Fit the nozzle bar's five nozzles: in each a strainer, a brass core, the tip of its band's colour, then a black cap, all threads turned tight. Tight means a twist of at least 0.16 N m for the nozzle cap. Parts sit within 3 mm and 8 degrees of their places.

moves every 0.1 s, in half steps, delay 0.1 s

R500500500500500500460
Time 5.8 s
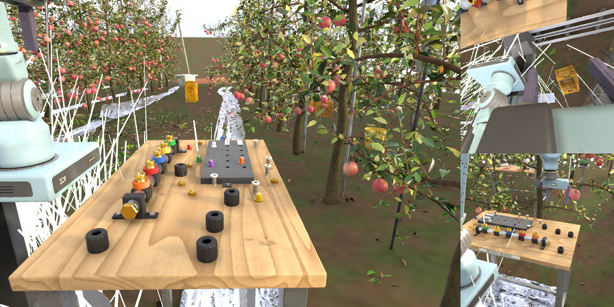C518 R420497375500600501501501400072e362427430

R509498503500500500460
R522496510500500500460
R546512522500500500468
R570538533
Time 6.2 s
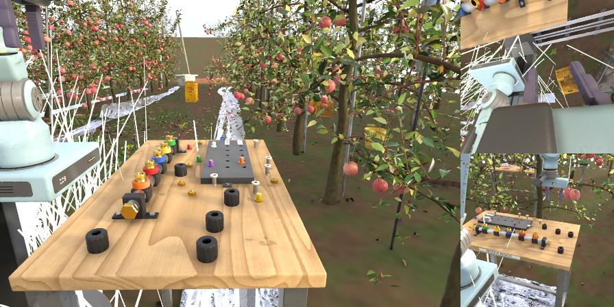C518 R423497377500600501501501400041e363427430

R587558539
R592566543
R594568543
R594568543
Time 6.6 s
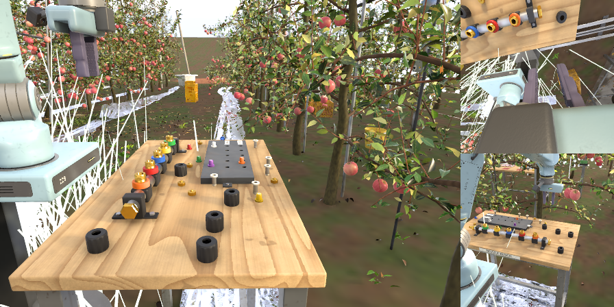C518 R442510386500600501501501400029e371430422

R592568543
R590566544
R592568543
R594568543e583552477
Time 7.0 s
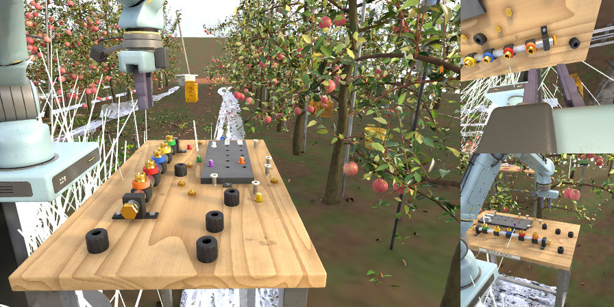C518 R462524395499600501501501400029e388438415

R592568543e587558482
R592568543
R592568542
R592568542
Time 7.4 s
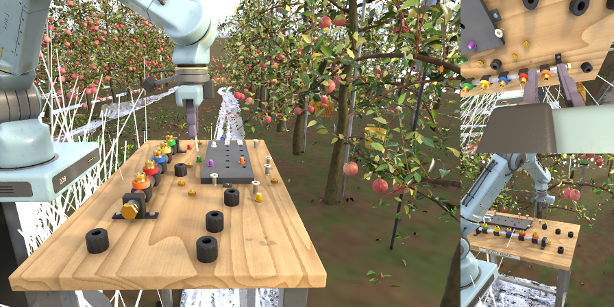C518 R482539404499600501501501400029e406450411

R594568543
R592568543
R585564539
R575560534
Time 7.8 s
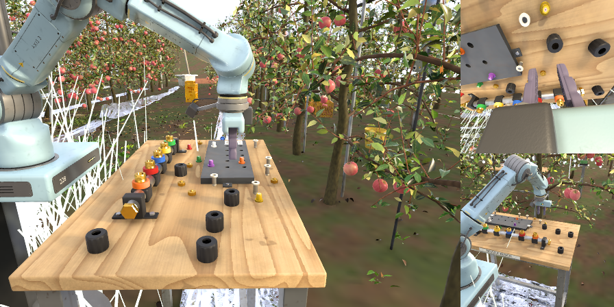C518 R502554414499600500501500400029e426467415

R557552525
R538542516
R519526507
hold
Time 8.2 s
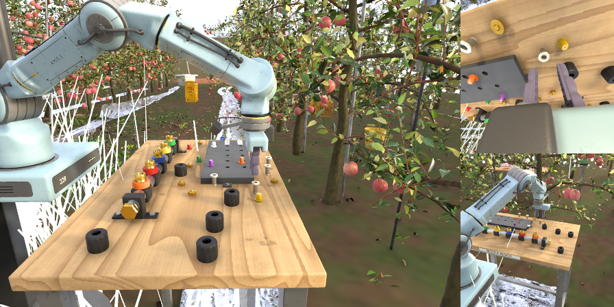C518 R513565419499600500501500400029e437481420

hold
hold
R500500500
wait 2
R500516500
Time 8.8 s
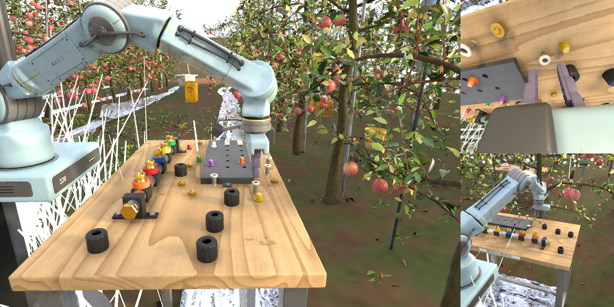C518 R513566419500600500501500400029e438482420

R501530498
R501532496
R501522496498500501500
R499512498
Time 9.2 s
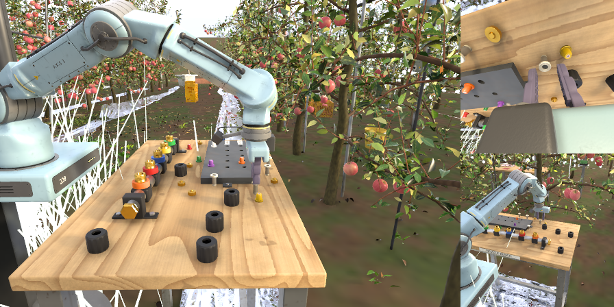C518 R513570418499600500501500400029e439485420

hold
hold
hold
R500500500500500500484
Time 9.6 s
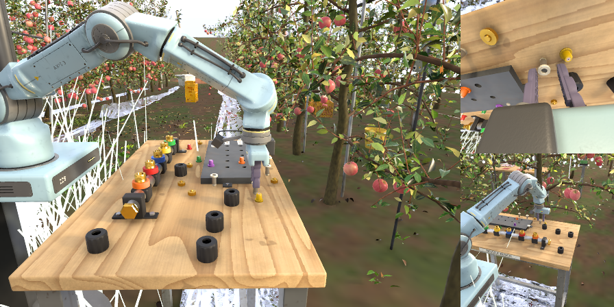C518 R513572418499600499501499400029e439486420

hold
hold
hold
hold
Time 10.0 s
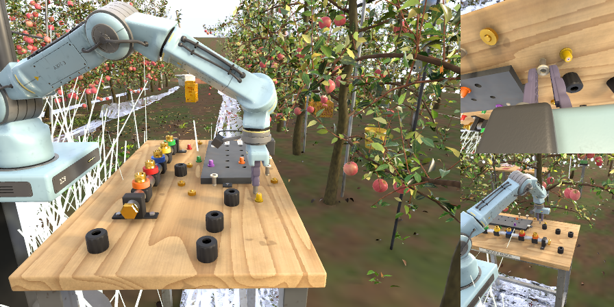C518 R513572418499600499501499400018e439486420

hold
R500500500500500500490
hold
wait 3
R489484497e488484489
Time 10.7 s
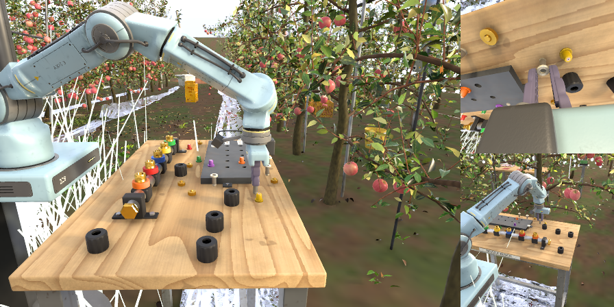C518 R513572418499600499501499400018e439486420

R473466493
R441454484
R413456480
R394458475
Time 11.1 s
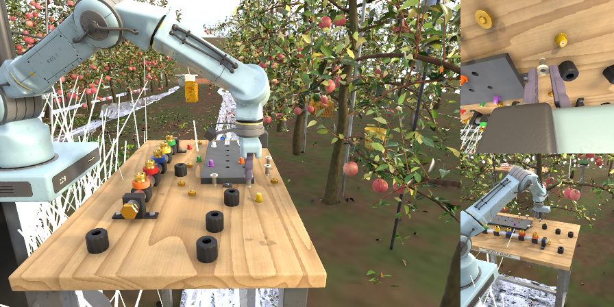C518 R507566417499600499501499400018e434478417

R388460475
R386460476
R384460474e409424481
R386462474502502501500
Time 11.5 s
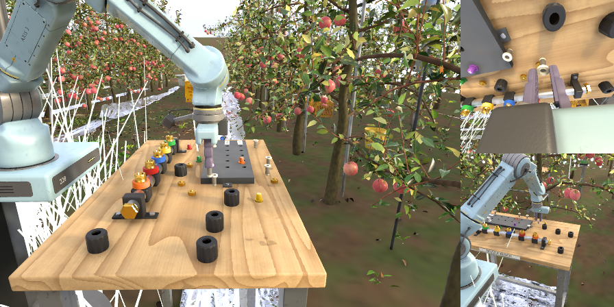C518 R483557411500600499501499400018e416458412

R386464474
R395472477
R409484481
R437504483
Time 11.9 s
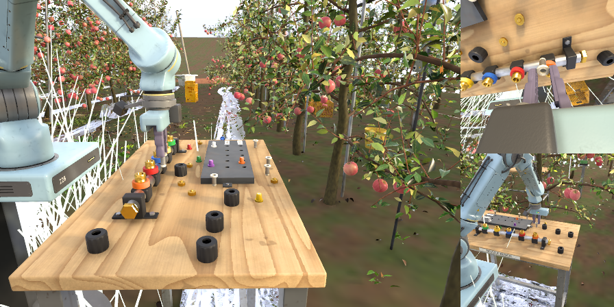C518 R459549406500600500500500400018e397445411

R462518491
R484518496
hold
hold
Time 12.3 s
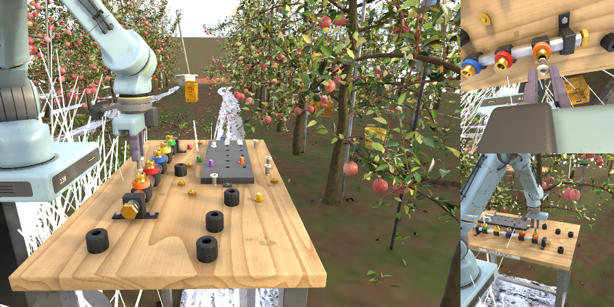C518 R449551404499600501500501400018e392442411

hold
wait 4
R500504500
R502508499
R500510500
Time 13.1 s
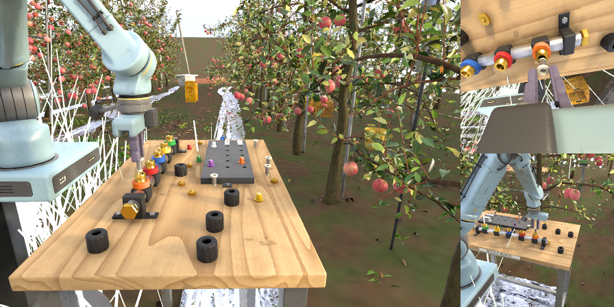C518 R449552404499600501500501400018e392442411

R501510502
R501510502
R500510500
R500510500
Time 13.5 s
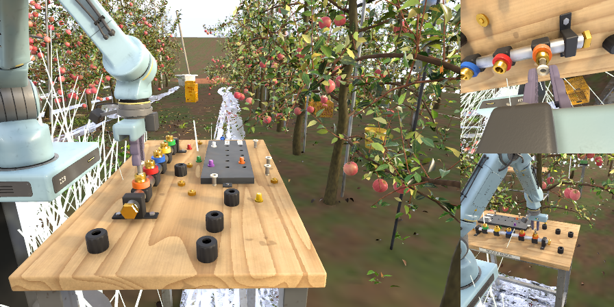C518 R449554404499600501500501400018e394443410

R500510500
R500510500
R500510500
R500510500
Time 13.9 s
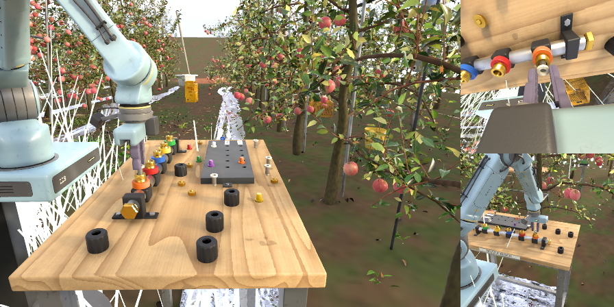C518 R449556404499600501500501400018e395444409

R500510500
R500510500
R500508500
R500506500
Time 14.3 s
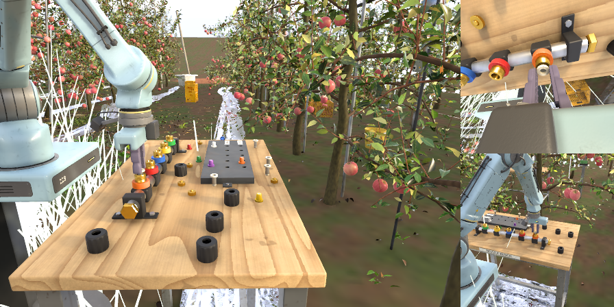C518 R449558404499600501500501400018e396445409

R501504502
hold
hold
hold
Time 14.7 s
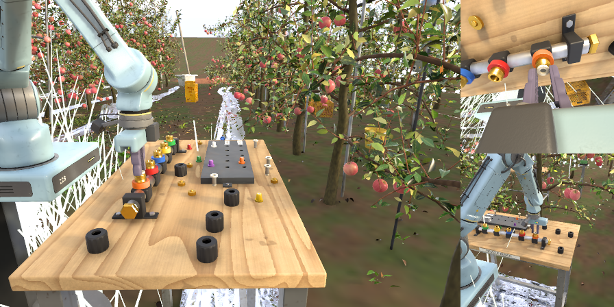C518 R449559404499600500500500400018e397445409

R502500499499500498510
R502500499499500498509
hold
hold
hold
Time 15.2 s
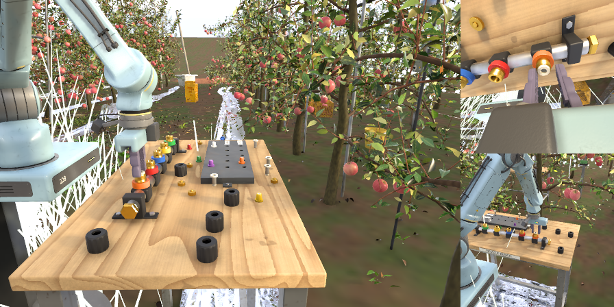C518 R449559404500600500500500400027e397445409

hold
R499496502
R500492506
R507482508500500500503
R519474513
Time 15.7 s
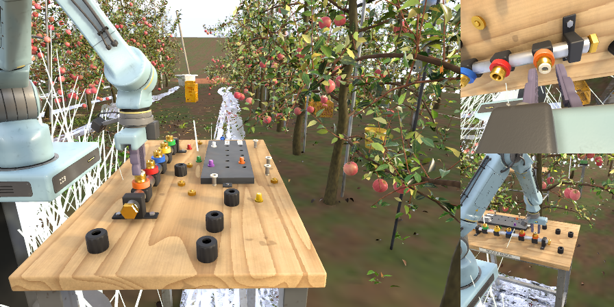C518 R449558405500600500500500400027e396445409

R545480531
R568494546e543520510
R584512556
R586520558
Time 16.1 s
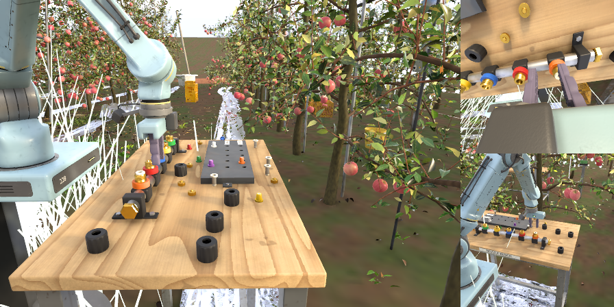C518 R461555412500600500500500400030e400446412

R589524561
R586526558500498500500
R574526551
R563526542
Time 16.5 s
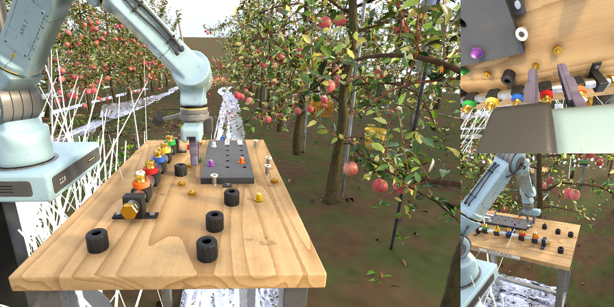C518 R479561425499600500501500400030e416455417

R544524529
R529524519
R513514509
hold
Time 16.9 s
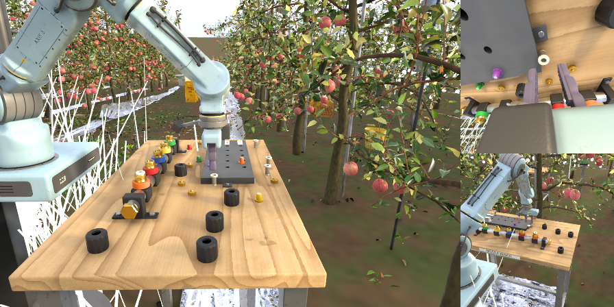C518 R488566431499600500501500400030e425462421

hold
hold
hold
R500514500
R500528500
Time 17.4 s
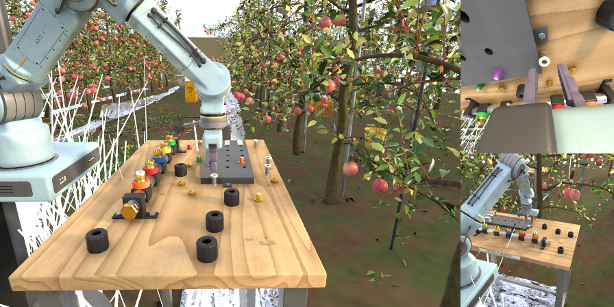C518 R488566431500600500501500400030e425463421

R499530498
R498522494
R501512496
hold
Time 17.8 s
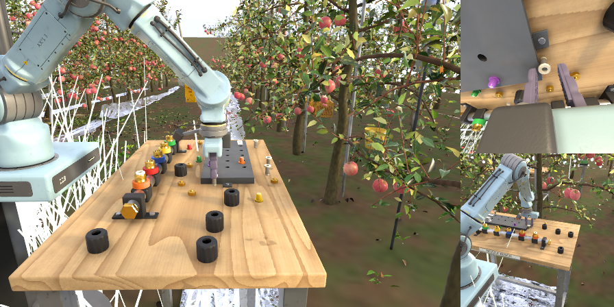C518 R488571430500600500501500400030e427466420

hold
hold
R500500500500500500483
hold
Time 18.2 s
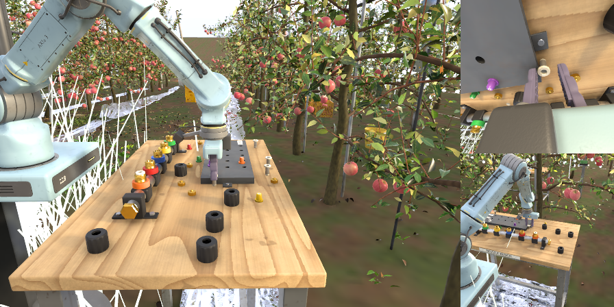C518 R488572430500600500501500400030e428466420

hold
hold
hold
hold
R500500500500500500490
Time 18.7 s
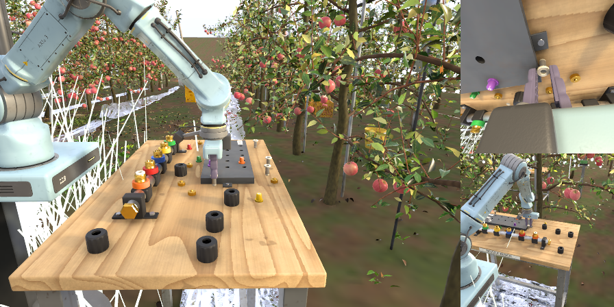C518 R488572430500600500501500400018e428466420

hold
hold
hold
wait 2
R496482499
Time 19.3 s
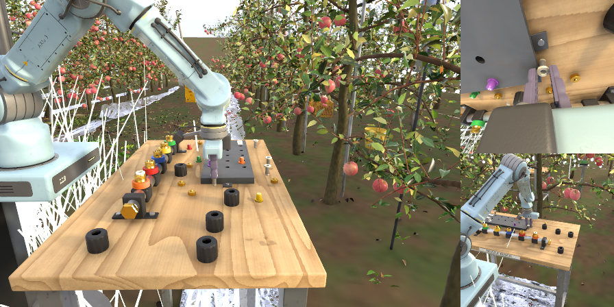C518 R488572430500600500501500400018e428466420

R489464499
R465450496
R441444492e443444492
R422442490e428436490
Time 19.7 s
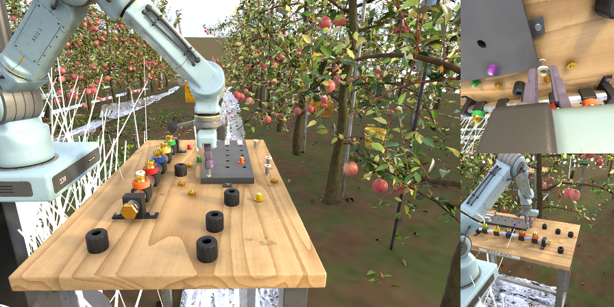C518 R483564429500600500501500400018e423460420

R411446489
R405452489
R407458488
R416470490
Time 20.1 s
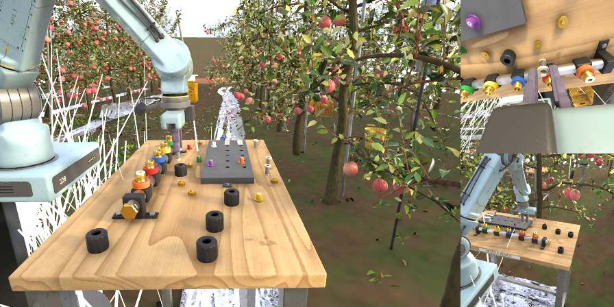C518 R464552427500600500501500400018e406446420

R427484493
R450502494
R472516496
R489514497
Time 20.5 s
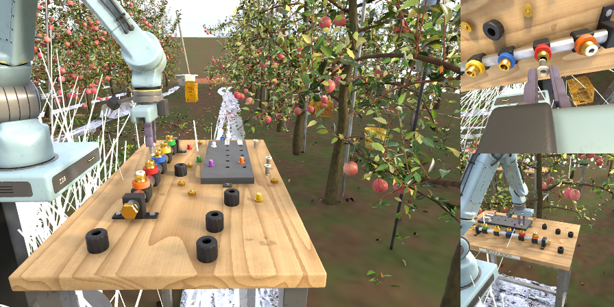C518 R450550425500600500501500400018e395439422

R496506499
R500500500500502500500
hold
R500500500
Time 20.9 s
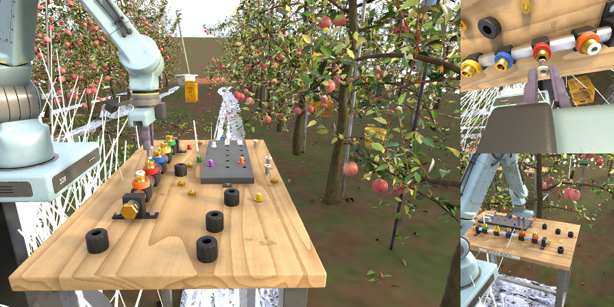C518 R449551425500600500500500400018e395439421

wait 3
R500502500
R500506500
R500510500
R500510500
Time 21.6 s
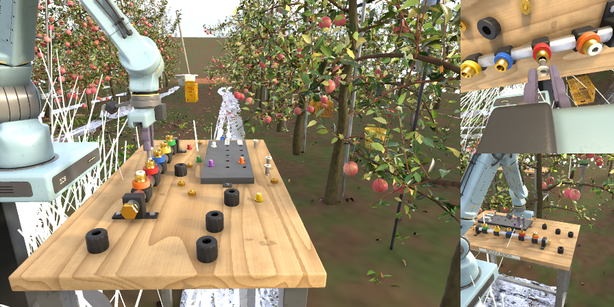C518 R449552425500600500500500400018e395439421

R500510500
R500510500
R500510500
R500510500
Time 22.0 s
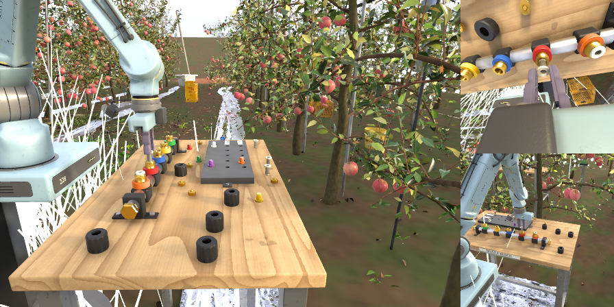C518 R449555425500600500500500400018e397440421

R500510500
R500510500
R500510500
R500510500
